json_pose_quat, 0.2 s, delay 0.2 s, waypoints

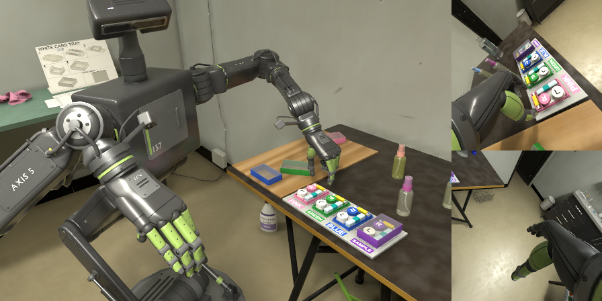R 380 -328 249, 0 0 -100, 100 0 0, 96, tips 15 -12 123, 21 106 124, 4 106 125, -13 107 122, -28 104 102. L 427 275 60, 0 0 -100, -91 42 0, 34, tips 15 -13 124, 15 -80 126, 6 -44 74, -10 -40 66, -21 -39 59. Base. Camera 709 -628 620, -51 74 -44, 84 53 -8
{"right": {"position": [0.380, -0.328, 0.249], "rotation": [0.001, -0.707, -0.707, 0.000], "gripper": 0.096, "thumb": [0.015, -0.012, 0.123], "index": [0.021, 0.106, 0.124], "middle": [0.004, 0.106, 0.125], "ring": [-0.013, 0.107, 0.122], "little": [-0.028, 0.104, 0.102]}, "left": {"position": [0.427, 0.275, 0.060], "rotation": [0.001, 0.540, -0.842, 0.001], "gripper": 0.034, "thumb": [0.015, -0.013, 0.124], "index": [0.015, -0.080, 0.126], "middle": [0.006, -0.044, 0.074], "ring": [-0.010, -0.040, 0.066], "little": [-0.021, -0.039, 0.059]}, "base": [0.000, 0.000, 0.000]}

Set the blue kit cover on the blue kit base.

{"right": {"position": [0.380, -0.327, 0.249]}, "left": {"position": [0.427, 0.274, 0.061], "rotation": [-0.001, 0.543, -0.840, -0.002], "thumb": [0.016, -0.013, 0.124], "ring": [-0.010, -0.041, 0.065]}}
